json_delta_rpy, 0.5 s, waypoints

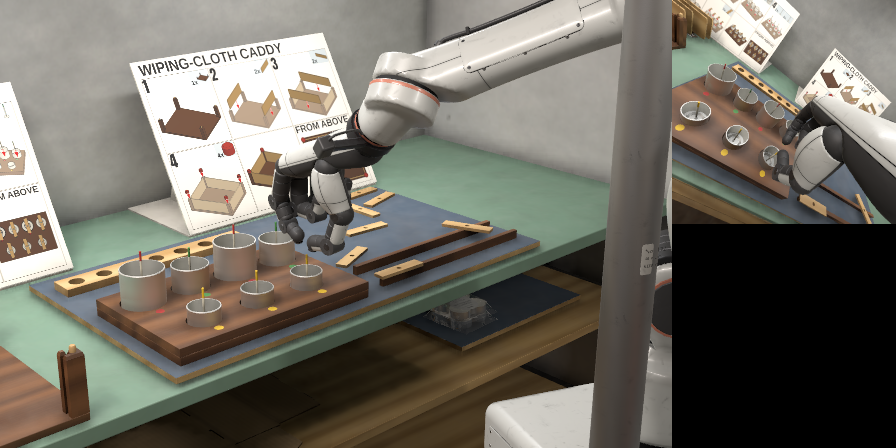R 393 350 888, 11 4 -99, 92 37 12, 3, tips 24 50 154, 25 85 156, 9 62 99, -14 56 90, -30 56 83. Base. Camera -908 773 1413, 89 -32 -34, -34 -94 -1

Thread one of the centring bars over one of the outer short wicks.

{"arm": {"position": {"x": 0.6, "y": 0.2, "z": 9.9}, "rotation": {"roll": -0.2, "pitch": 0.1, "yaw": 0.0}, "thumb": {"thumb_x": 0.0, "thumb_y": 0.1, "thumb_z": 0.0}, "index": {"index_x": 0.1, "index_y": -0.4, "index_z": -0.5}, "middle": {"middle_x": 0.0, "middle_y": -0.3, "middle_z": 5.9}, "ring": {"ring_x": 0.0, "ring_y": 1.0, "ring_z": 3.4}, "little": {"little_x": 0.3, "little_y": 0.0, "little_z": 1.4}}}
